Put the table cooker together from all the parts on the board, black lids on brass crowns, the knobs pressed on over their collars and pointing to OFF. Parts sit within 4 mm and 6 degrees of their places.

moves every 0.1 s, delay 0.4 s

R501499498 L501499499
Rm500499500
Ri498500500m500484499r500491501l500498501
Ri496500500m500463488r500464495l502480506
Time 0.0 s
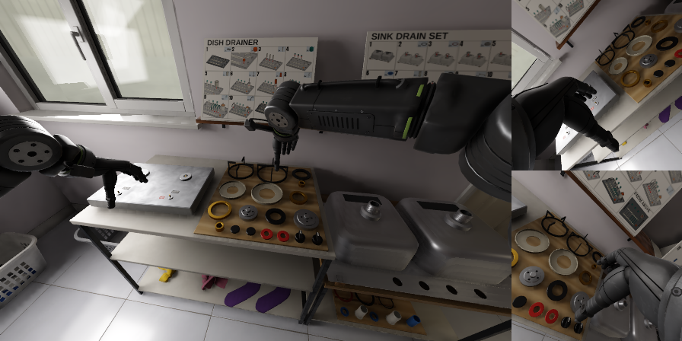C534 R517564362500600500525500597080t513490603i518589604m503590605r489590602l476588586e564515284 L417572335500600500475500403081t513510603i518411604m503410605r489410602l476412586e372560257

Ri496500500m501453468r502446473l505455497
Ri497500500m502465463r502457456l506449473
Rl503468461
Rl502490471
Rm500499494l500500486
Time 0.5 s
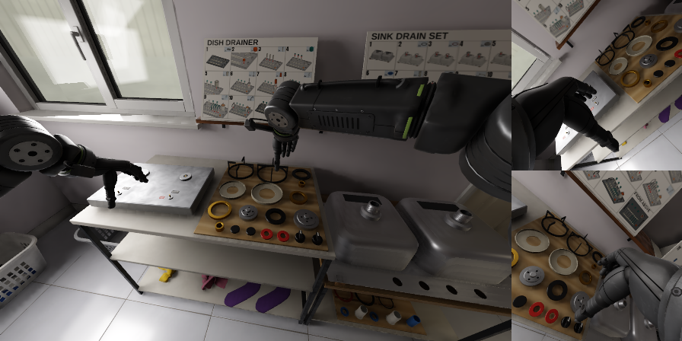C534 R517564362500600500525500597068t513490603i514589604m504552592r489553596l478565591e564515283 L417572335500600500475500403081t513510603i518411604m503410605r489410602l476412586e372560257

Rr500500496
R500502498499498500500m500500497r500500498l500500498
R498512494496493500500r500500498l500500499
R495529487492483499500r500500499e515522509
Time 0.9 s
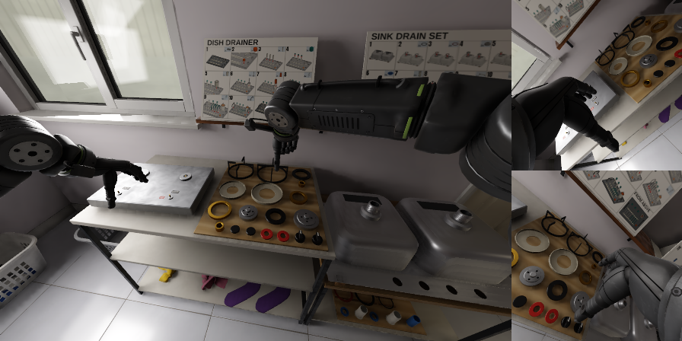C534 R517564362500600500525500597060t513489603i513589604m505536566r491533560l482533554e564515283 L417572335500600500475500403081t513510603i518411604m503410605r489410602l476412586e372560257

R492547478488470500500e526538514
R490559468486458501500e537555516
R491563461487449503500r500501499e542568513
R494560456492444506500e545578507 L501499498
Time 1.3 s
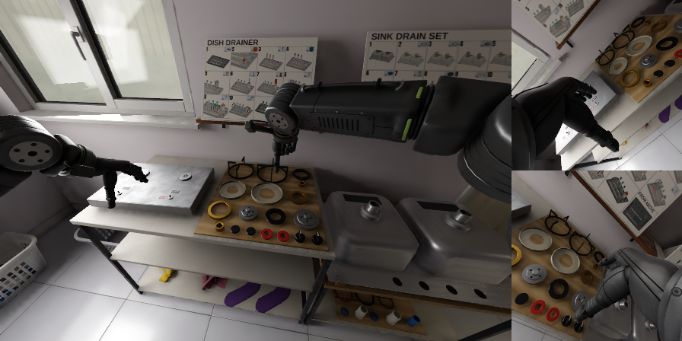C534 R516568360501600496517504598061t513489603i513589604m505536563r491533557l482533551e566518285 L417572335500600500475500403081t513510603i518411604m503410605r489410602l476412586e372560257

R499553456499444508500e548583496
R505544459505449509500e544582487
R510535465510457509500e538572481
R512527473511466508500e529560479
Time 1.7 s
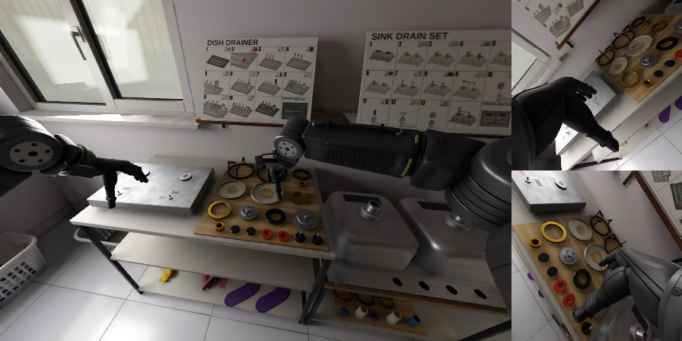C534 R512589348505598482463518591061t513489603i513589604m505536563r491534556l482533551e579538289 L417572335500600500475500403081t513510603i518411604m503410605r489410602l476412586e372560257

R511518481510476506500e521542481
R508510489507486503500e511526488
R504504494
hold
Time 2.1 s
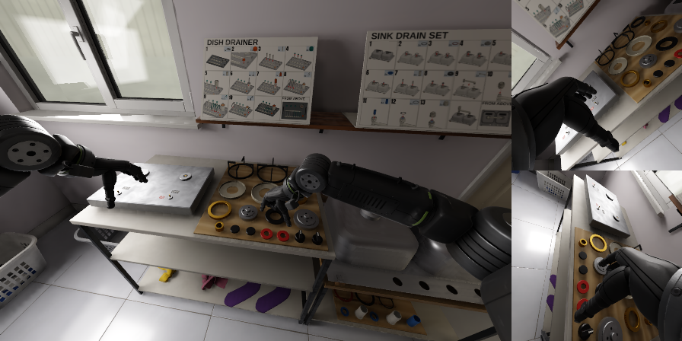C534 R514602336502600494420506559061t513489603i513589604m505536563r491534556l482533551e593563283 L417571335500600500475500403081t513510603i518411604m503410605r489410602l476412586e372559257

hold
hold
hold
hold
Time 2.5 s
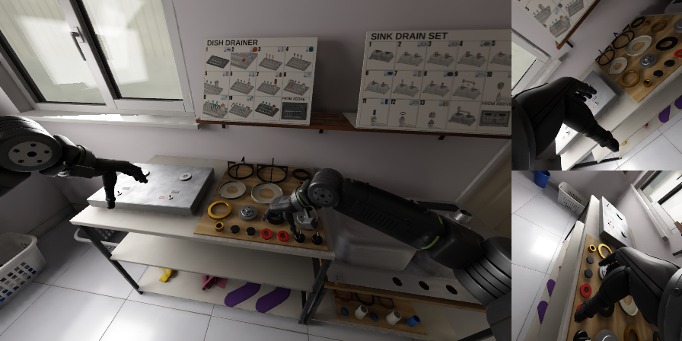C534 R516605334500600500413500549061t513489603i513589604m505536563r491534556l482533551e596570280 L417572335500600500475500403081t513510603i518411604m503410605r489410602l476412586e372559257

hold
R501499498
hold
hold
R501499498
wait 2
B500502498
B502509492
B505520482
B508532471
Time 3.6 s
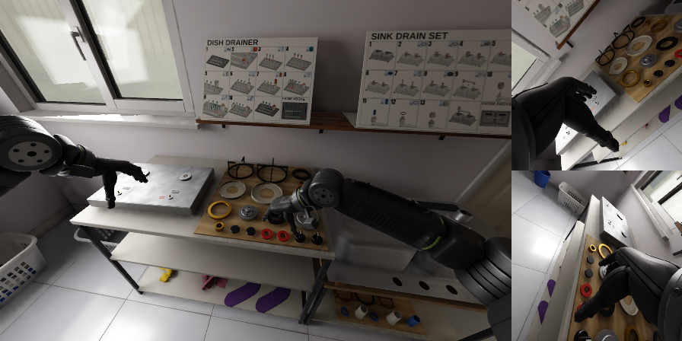C534 R516605334500600500413500549061t513489603i513589604m505536563r491534556l482533551e596570280 L417572335500600500475500403081t513510603i518411604m503410605r489410602l476412586e372559257

B511542461
B514551453
B516557448
B517560445
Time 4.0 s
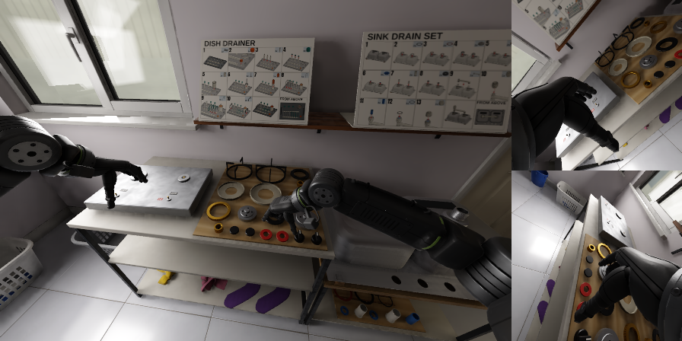C533 R515605334500600500413500549061t513489603i513589604m505536563r491534556l482533551e594570281 L417571336500600500475500403081t513510603i518411604m503410605r489410602l476412586e369559261

B517560444
B516558446
B515554450
B513547456
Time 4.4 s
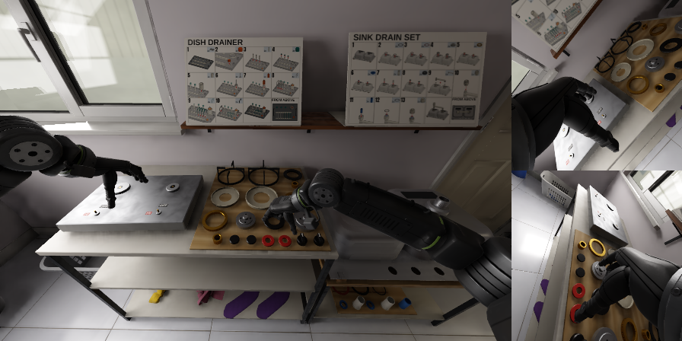C534 R516605334500600500413500549061t513489603i513589604m505536563r491534556l482533551e595570280 L417572336500600500475500403081t513510603i518411604m503410605r489410602l476412586e370559262

B510539464
B507528474
B504516485
hold
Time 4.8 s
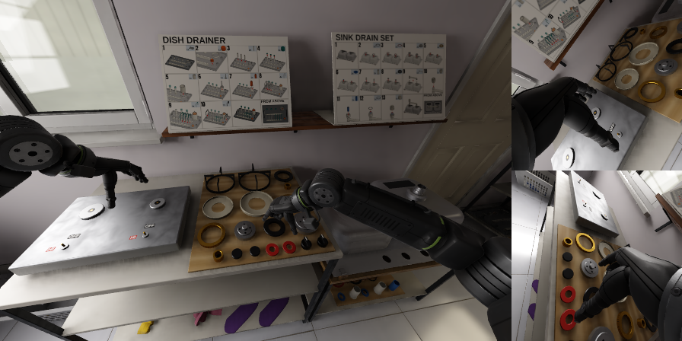C534 R516605334500600500413500549061t513489603i513589604m505536563r491534556l482533551e596570279 L417572335500600500475500403081t513510603i518411604m503410605r489410602l476412586e371559260

hold
hold
hold
hold
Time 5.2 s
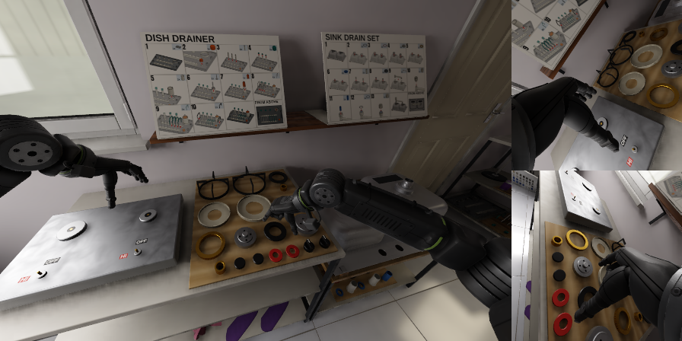C534 R517605333500600500413500549061t513489603i513589604m505536563r491534556l482533551e598570279 L418572335500600500475500403081t513510603i518411604m503410605r489410602l476412586e373559257

hold
hold
hold
R501511499t500502501i500498501
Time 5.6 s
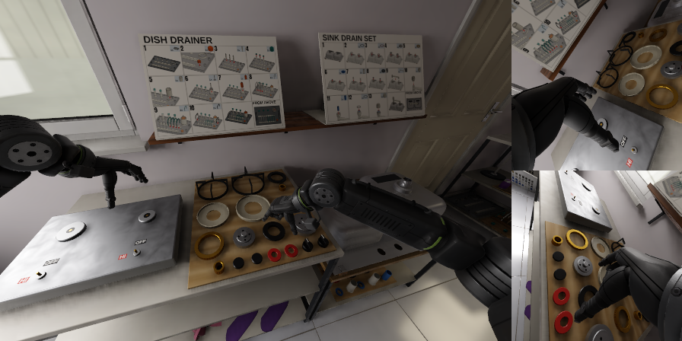C534 R516605334500600500413500549061t513489603i513589604m505536563r491534556l482533551e596570280 L417571335500600500475500403081t513510603i518411604m503410605r489410602l476412586e371559257

R500524499t500507501i500493501
R500541499t500510498i500489496
R500552499t500512494i500488491
R501559499i500491488
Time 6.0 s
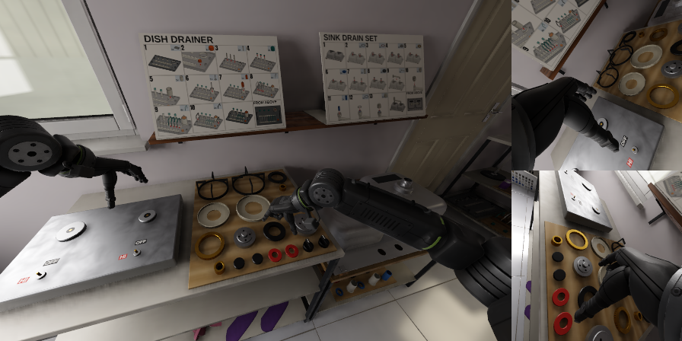C534 R516605334500600500413500549061t513489603i513589604m505536563r491534556l482533551e597570280 L417572335500600500475500403081t513510603i518411604m503410605r489410602l476412586e372559257

R501559499i500498493
R501550498i499499497
R500537498t499496490i500500499e496515496
R500521499t499496492
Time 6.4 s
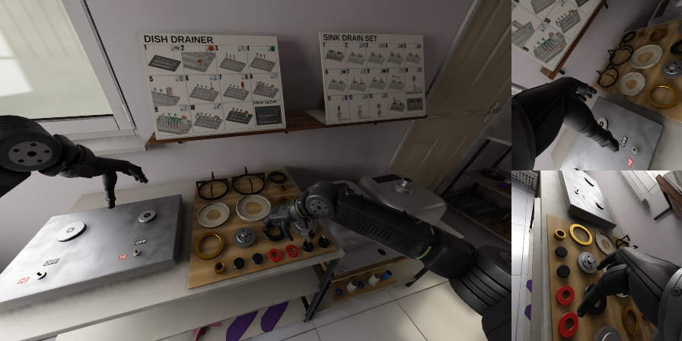C534 R516619334500600500413500549039t514504603i513574599m505536563r491534556l482533551e595579278 L417572335500600500475500403081t513510603i518411604m503410605r489410602l476412586e372559257

R501509499t499500497i500499500
R501502499t500504500i500494499m500500499r500500499l501500499
Rt500502498i500499500r500499500
Rt500505499i500496499m500500499r500500499
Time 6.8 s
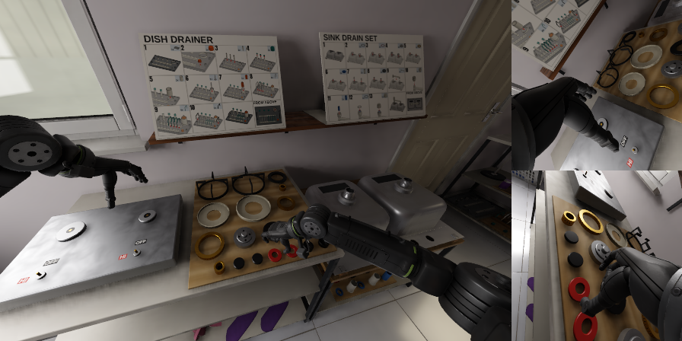C534 R516636333500600500413500549036t513506598i513572594m505536563r491534556l482533551e594585277 L417572335500600500475500403081t513510603i518411604m503410605r489410602l476412586e372559257

R501501499t500499497i500503500m500500501r500500501
R500509498m500500501
R500519498
R499524498
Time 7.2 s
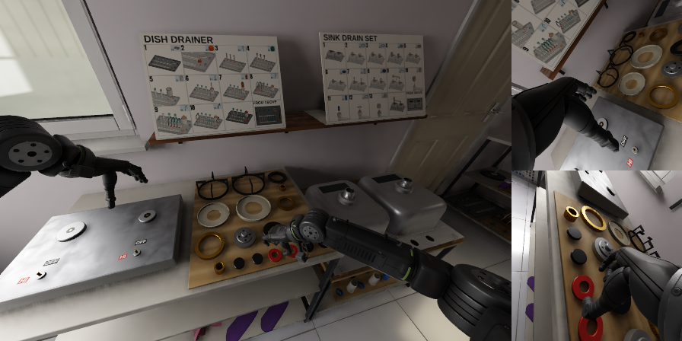C534 R516637334500600500413500549033t513507596i513569594m505536562r491534555l482533550e594585277 L417572335500600500475500403081t513510603i518411604m503410605r489410602l476412586e372559257

R500523498
R501518499
R501514499
R501508499
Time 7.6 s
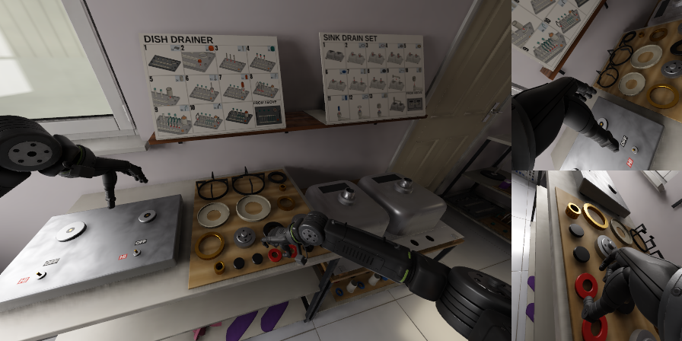C534 R516641333500600500413500549034t513507593i513571594m505536563r491534556l482533550e593587276 L417572335500600500475500403081t513510603i518411604m503410605r489410602l476412586e372559257

Rt500504498i500497498
Rt500506498i500495498
R501506499500500501500i501494499
Rt501505499i501494500
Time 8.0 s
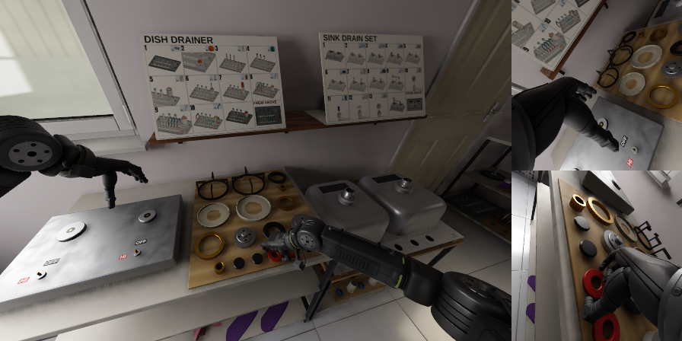C534 R515646334500600500413500549035t513506593i513571593m505536563r491534556l482533550e592590276 L417572335500600500475500403081t513510603i518411604m503410605r489410602l476412586e372560258

Rt500504499i501495500
Rt500505500i500495500
R499504499t500503500i500498500m500500499r500500499
Rt500506499i501495499m500500497r500500497l500500498
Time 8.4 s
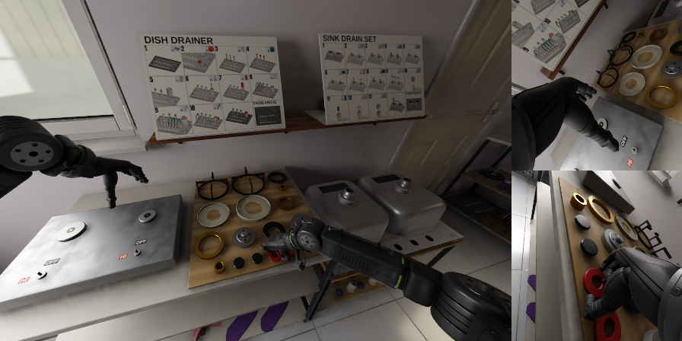C533 R516647334500600500413500549029t513510591i513567591m505536563r491534556l482533550e592590276 L417572336500600500475500403081t513510603i518411604m503410605r489410602l476412586e371559258

R500504499500500500500t500507499
Rt500506499m500500497l501500498
Rm500500497r500500498l501500498
Rr500500498
hold
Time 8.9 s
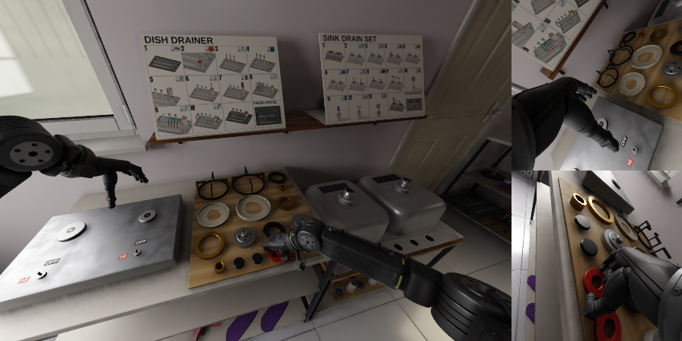C534 R516647334500600500413500549027t513511591i513566591m505537561r492534554l482533549e592590276 L417572336500600500475500403081t513510603i518411604m503410605r489410602l476412586e372559258

Rm500500498r500500498l500501499
R499503499
R499498499
R499493499
R500487499m500501499r500501499l500501499
R501484499
R501482498
R501482498t500505499i500494498m500500498r500501498l500500499 L501499498
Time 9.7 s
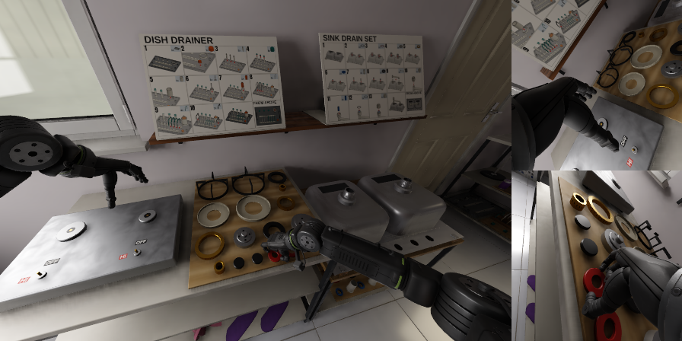C534 R515647334500600500413500549026t513513591i514566591m505537556r492534550l482534546e592590276 L417572336500600500475500403081t513510603i518411604m503410605r489410602l476412586e372559258

R501483499
R500483499
R500483499
R500483499i501494499r500501499l500501499
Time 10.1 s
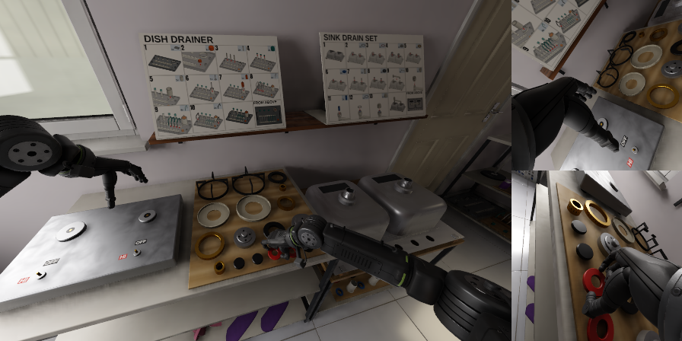C534 R515642333500600500413500549026t513513591i514566591m505538555r492534550l482535545e593589276 L417572335500600500475500403081t513510603i518411604m503410605r489410602l476412586e372559257

R501483499
R500483499
R500483499e501490504
R500484500e501490504
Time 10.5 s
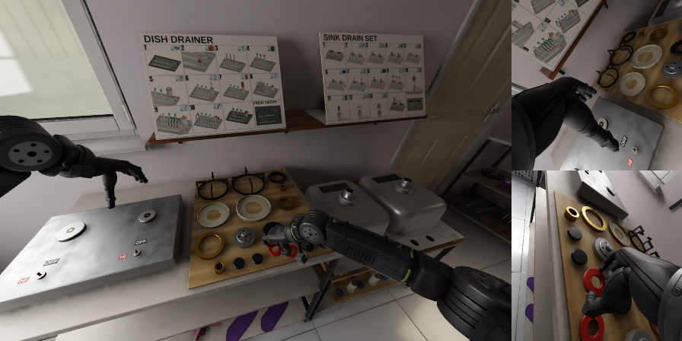C534 R515636333500600500413500549026t514513591i513566591m505537553r492535548l482534544e594586276 L417572335500600500475500403081t513510603i518411604m503410605r489410602l476412586e372559257

R499484500e500491504
R498484501500499500500e499492504
R497485501500495500500
R496487502500492500500
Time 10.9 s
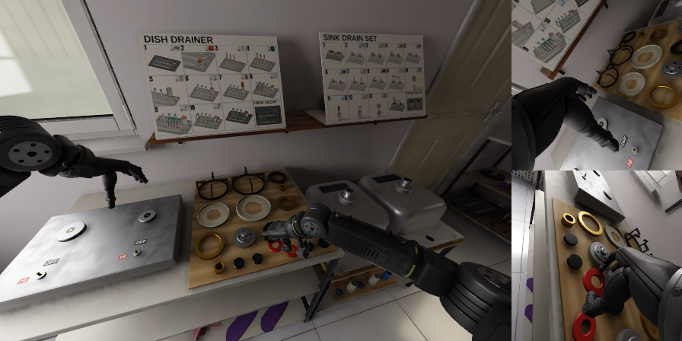C534 R515630333500600500413500549026t514513591i513566592m505537553r492536547l482535543e595582277 L417572335500600500475500403081t513510603i518411604m503410605r489410602l476412586e372559257

R494490503500490501500
R493493504500490501500
hold
R498498501500496500500
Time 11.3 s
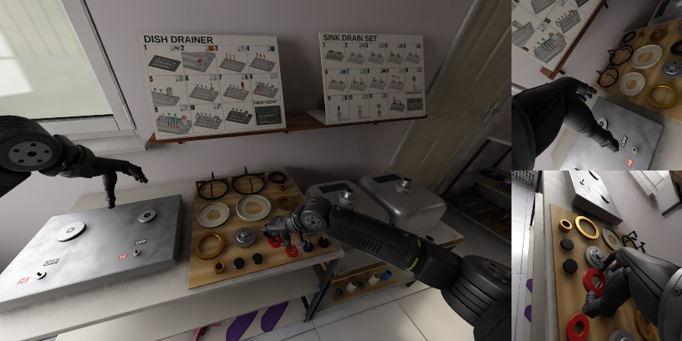C534 R515626334500600500412500548026t514513591i513566592m505537553r492536547l482535543e594580278 L417572335500600500475500403081t513510603i518411604m503410605r489410602l476412586e372559257

hold
hold
hold
hold
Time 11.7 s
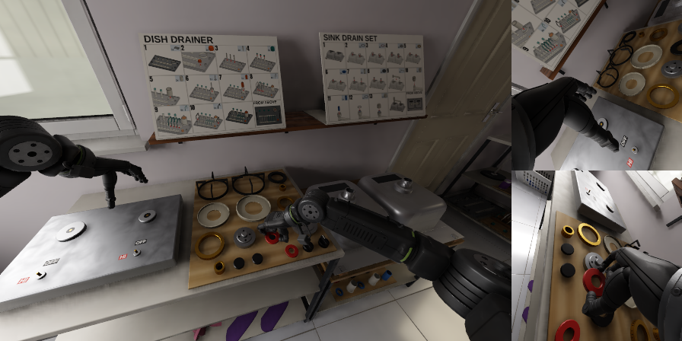C534 R512623335499600500407499538026t514513591i513566592m505537553r492536547l482535543e592579281 L417572335500600500475500403081t513510603i518411604m503410605r489410602l476412586e372559257

hold
B500502503
B501508510
B502516522
B503525534
B503533546
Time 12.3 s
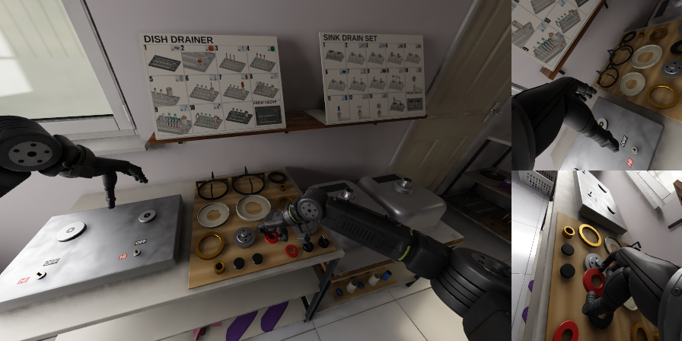C534 R512623336499600500407499537026t514513591i513566592m505537553r492536547l482535543e591579281 L417572335500600500475500403081t513510603i518411604m503410605r489410602l476412586e371559257

B503541556
B504547564
R499499498 B504553571
B504556576
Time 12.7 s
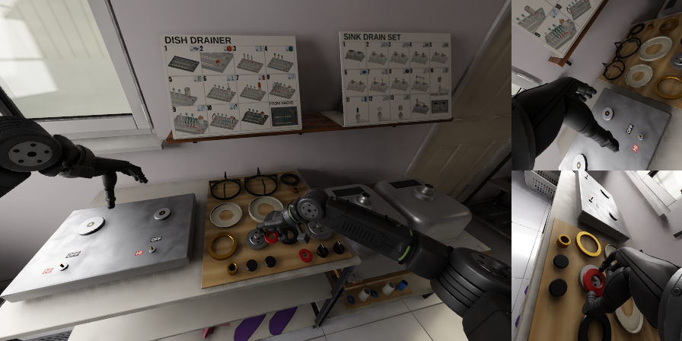C534 R512623336499600500407499537026t514513591i513566592m505537553r492536547l482535543e590579281 L417572335500600500475500403081t513510603i518411604m503410605r489410602l476412586e371559257

B503559580
B503560582
B504561582
B504559580
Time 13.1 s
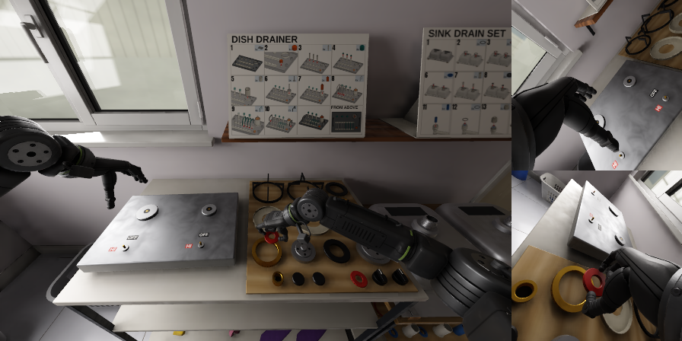C534 R512623335499600500407499537026t514513591i513566592m505537553r492536547l482535543e591579280 L417572335500600500475500403081t513510603i518411604m503410605r489410602l476412586e371559256

B504556576
B503552571
B503546564
B503540555
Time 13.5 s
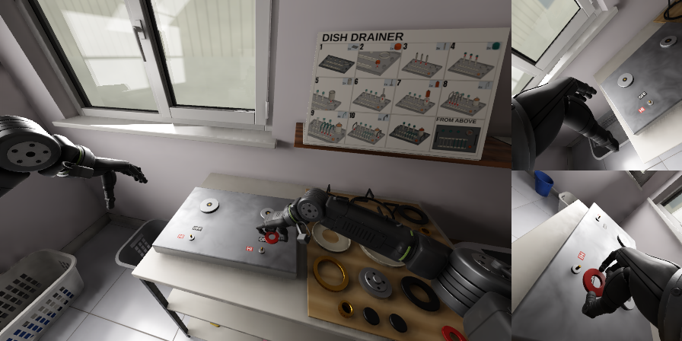C534 R512623335500600500407500537026t514513591i513566592m505537553r492536547l482535543e592579280 L417572335500600500475500403081t513510603i518411604m503410605r489410602l476412586e372560256

B503532544
B503525533
B502516522
B501507510
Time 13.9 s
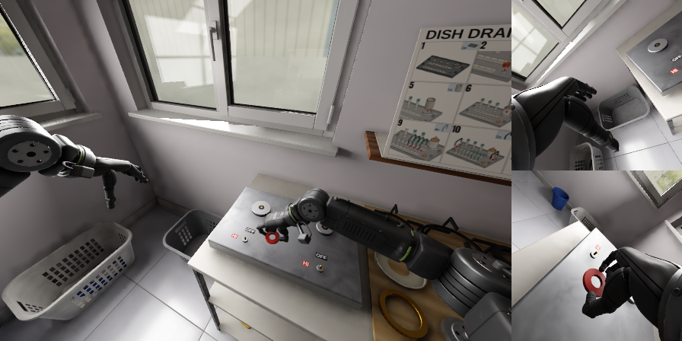C534 R513623335500600500407500537026t514513591i513566592m505537553r492536547l482535543e593579280 L418572335500600500475500403081t513510603i518411604m503410605r489410602l476412586e373559257

hold
hold
hold
hold
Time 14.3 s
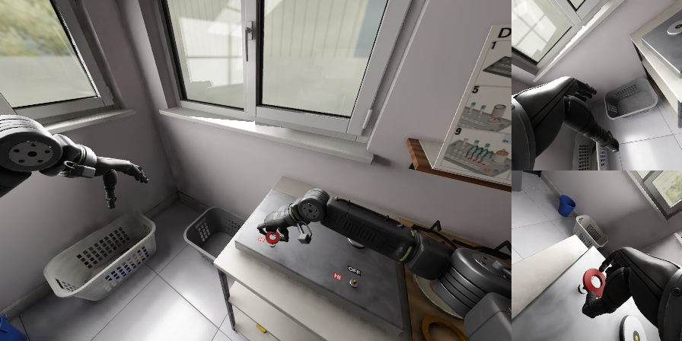C534 R513623335500600500407500537026t514513591i513566592m505537553r492536547l482535543e593579280 L418572335500600500475500403081t513510603i518411604m503410605r489410602l476412586e373559257

hold
hold
hold
hold
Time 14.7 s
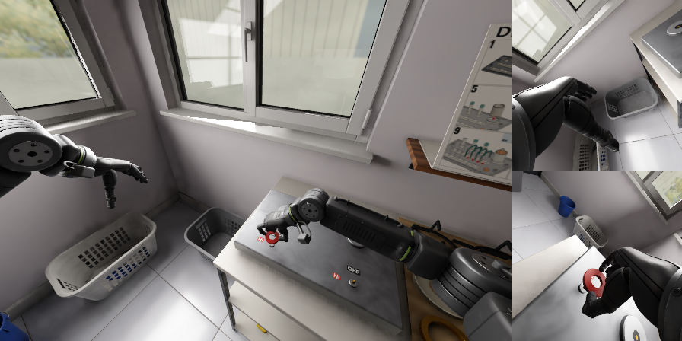C534 R512623336499600500407499537026t514513591i513566592m505537553r492536547l482535543e591579281 L417572335500600500475500403081t513510603i518411604m503410605r489410602l476412586e371559257

hold
hold
R502509499498500503500
R504518498496500505500
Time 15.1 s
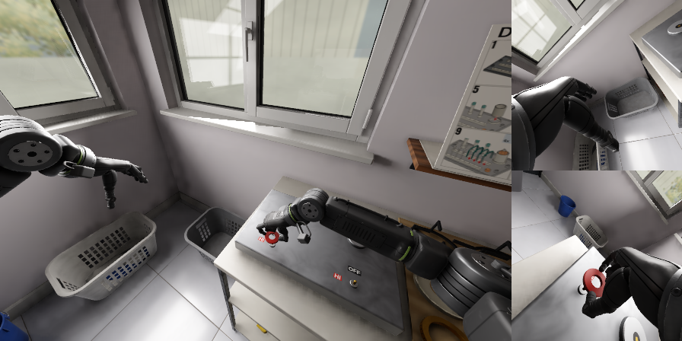C534 R512623335499600500407499537026t514513591i513566592m505537553r492536547l482535543e591579281 L417572335500600500475500403081t513510603i518411604m503410605r489410602l476412586e372559257

R505523498495500505500
R503520498497500504500
R501516499
R500512499t500503500i501495498
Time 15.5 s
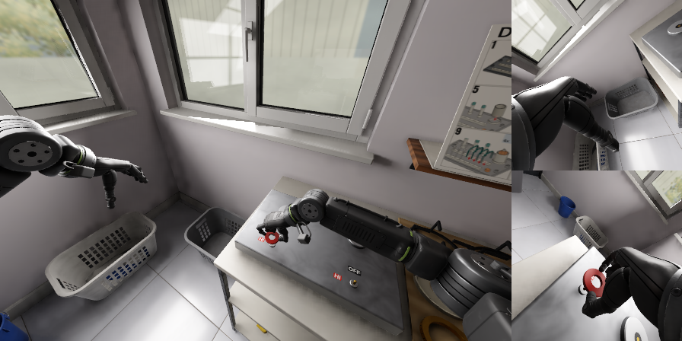C534 R513626335497600498407498537026t514513591i513566592m505537553r492536547l482535543e592581280 L417572335500600500475500403081t513510603i518411604m503410605r489410602l476412586e372559257

R501507499500500500500t500501500i500498500
R501503499t500499500i500501500
Rt499499500
Rt499498500i500503500
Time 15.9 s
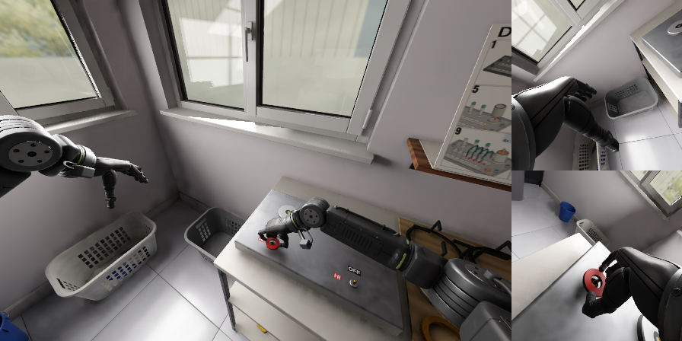C534 R513632335493600495407496537026t514513591i513566592m505537553r492536547l482535543e591585279 L417572335500600500475500403081t513510603i518411604m503410605r489410602l476412586e372559257

Rt500496502i500505503m500500502r500500501l500500501
Rt500494503i499505503m500500505r500499504l501498504
Rr500499503l500499503
Rt501497502m500500505r500498505l500498504
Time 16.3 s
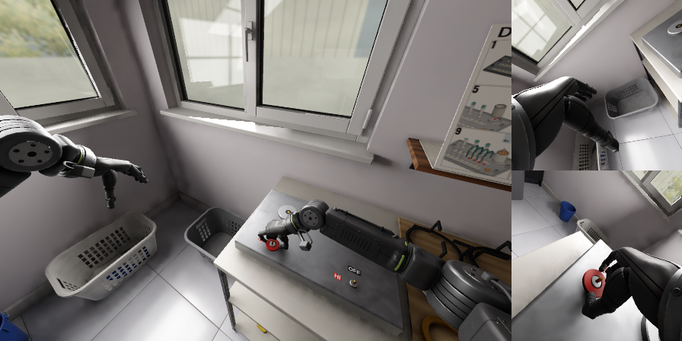C534 R513633335494600495407496537028t513512591i513568592m505537553r492536547l482535543e591586279 L417572335500600500475500403081t513510603i518411604m503410605r489410602l476412586e372559257

Rt501497501m500499504r500500503l500499503
R501499499m500499504r499500503
Rt500497501r500500502
R501498499l501500501
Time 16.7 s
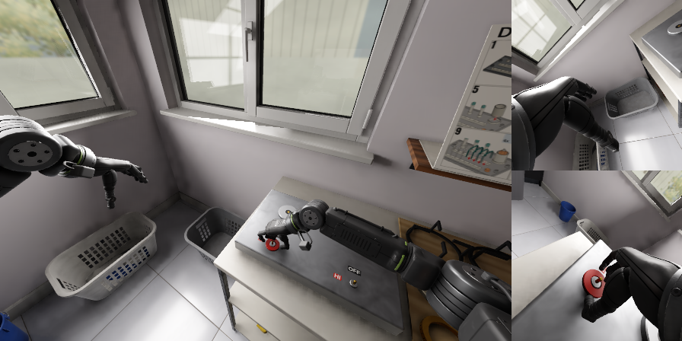C534 R513633335494600495407496537034t513508593i512572595m505537558r492535551l482534546e591586279 L417572335500600500475500403081t513510603i518411604m503410605r489410602l476412586e372559257

Rt499498501
R501497499r500500501l500500501
Rl500500501
Rt499500500
Rt500501499
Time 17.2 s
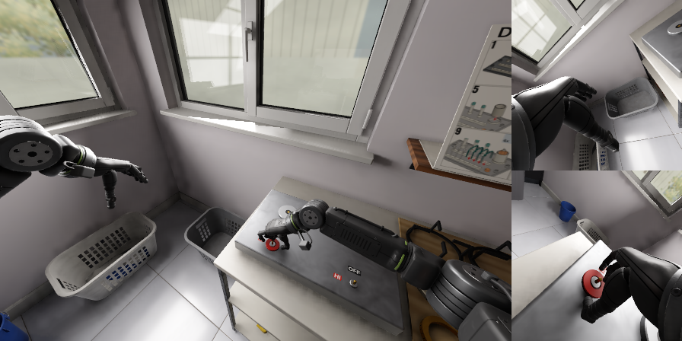C534 R513632335494600495407496537036t513506594i512572595m505536562r492534554l482533549e591585279 L417572335500600500475500403081t513510603i518411604m503410605r489410602l476412586e372559257

hold
hold
R500494498
R501488498
R501485499
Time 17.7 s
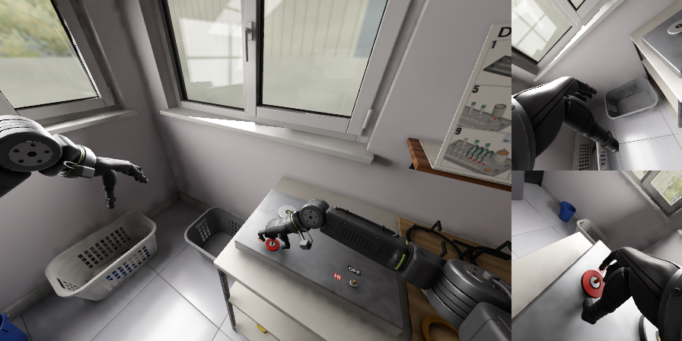C534 R513632335494600495407496537036t513505594i512572595m505536562r492534555l482533550e591585279 L417572335500600500475500403081t513510603i518411604m503410605r489410602l476412586e372559257

R501486499
R500490499
hold
hold
hold
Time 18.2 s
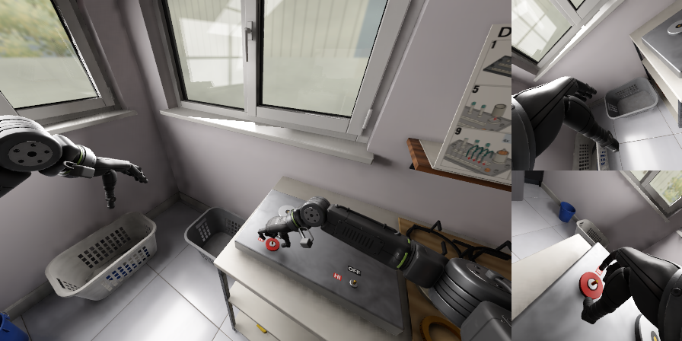C534 R513629335494600495407496537036t513506594i512572595m505536562r492534555l482533550e592584279 L417572335500600500475500403081t513510603i518411604m503410605r489410602l476412586e372559257

hold
Rt500499503i501502504m500500504
Rt501495507i502508508m499505519
Rt501489509i505513509m499519535
Rt501486507i505512506m500546537
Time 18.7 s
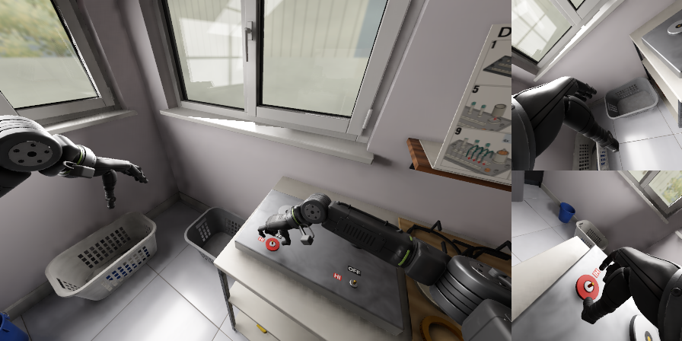C534 R513627335494600495407496537036t513506594i512572595m505536562r492534555l482533550e592583279 L417572335500600500475500403081t513510603i518411604m503410605r489410602l476412586e372559257

Rt500489503i505505503m501548523
Rt499494500i503503500
Ri502501500m501515500
hold
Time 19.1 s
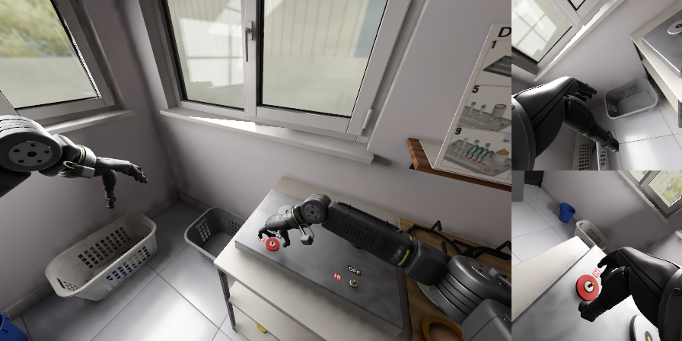C534 R513627335494600495407496537063t514495603i517587604m505555598r492534555l482533550e592583279 L417572335500600500475500403081t513510603i518411604m503410605r489410602l476412586e372559257

R501498498t500503501i500497501m500498500
R501491496501500499500t500509501i500491501m500491499
R502484493502501498500t500511501i500488500m500489499
R503485489504501497500t500511501i500489500m500489500
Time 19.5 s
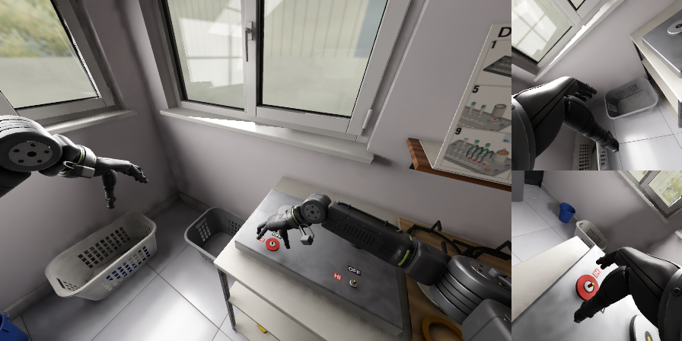C534 R513627335494600495407496537080t513489603i520589604m505589606r492534555l482533550e592583279 L417572335500600500475500403081t513510603i518411604m503410605r489410602l476412586e372559257

R504491486505502496500t500509500
R503497489i500499500m500496500l500500499e508493497
Rt499500500i500498500l501500500
R501499498t500503500i500496500m500496500l501500500
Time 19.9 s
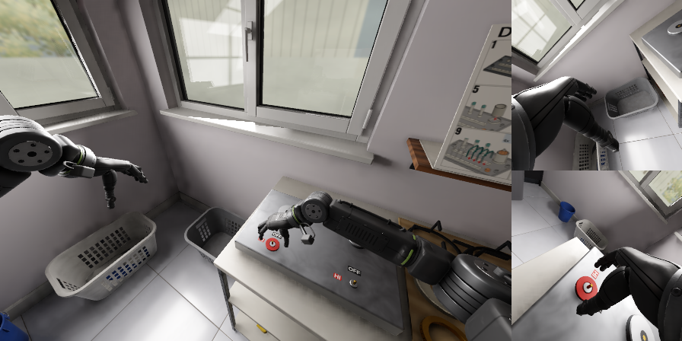C534 R513624334495600496407497537067t513499605i520578605m505580605r492534555l482533550e593582279 L417572335500600500475500403081t513510603i518411604m503410605r489410602l476412586e372559257

Rt500506500i500497500m500497500l500500499
Rt500501500m500498500l499500500
Rt500501500i500499500m500499500
Rt500507500i500495500m500495500r500500499l500500499 B500495496
